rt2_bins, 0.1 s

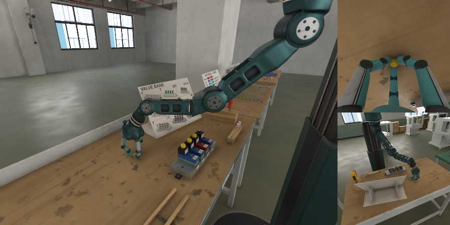R 632 149 15, 0 0 -100, -91 -41 0, 16, tips 0 -15 152, 14 8 152, -15 9 152. Base. Camera 259 717 493, 31 -87 -38, -94 -34 1

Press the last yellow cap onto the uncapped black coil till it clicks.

0 128 128 128 128 128 128 254 128 128 128 127 128 127 128 128 128 128 128 128
